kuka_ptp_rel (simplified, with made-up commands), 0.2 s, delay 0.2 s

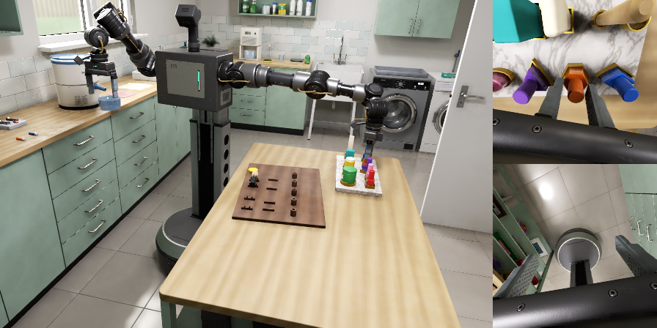R joints 132 -1 -127 67 -75 53 151, 585 -93 324, 0 0 -100, 0 -100 0, 110. L joints -19 94 -98 18 65 60 -124, 107 906 78, 0 0 -100, -100 8 0, 32. Torso joints 728. Base. Camera 1685 992 665, -85 -35 -40, -40 92 3

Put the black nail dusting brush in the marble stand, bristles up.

R: PTP_REL {A1 0.01, A2 0.11, A3 0.07, A4 0.13, A5 0.01, A6 -0.08, A7 0.04}
L: PTP_REL {A1 0.74, A2 2.35, A3 -1.63, A4 2.80, A5 0.47, A6 -0.86, A7 -0.04}
